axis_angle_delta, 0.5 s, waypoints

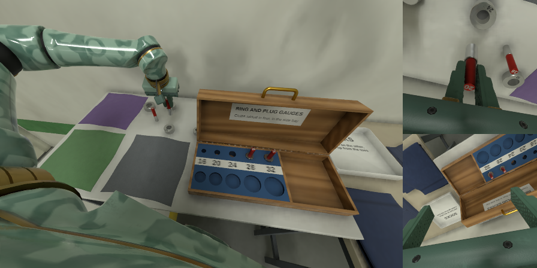R 296 -199 500, 12 1 -99, 0 100 1, 110. L 497 322 126, 24 9 -97, -34 94 1, 14. Base. Head 23 52. Camera 147 29 478, 57 24 -78, 39 -92 0

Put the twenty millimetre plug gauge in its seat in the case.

right position: -0.1 0.0 0.0
left position: -8.7 -3.7 1.2; rotation: -0.06 0.04 -1.00 3.0; gripper: 0.0
base: 0.0 0.0 0.0
head: -0.1 0.1
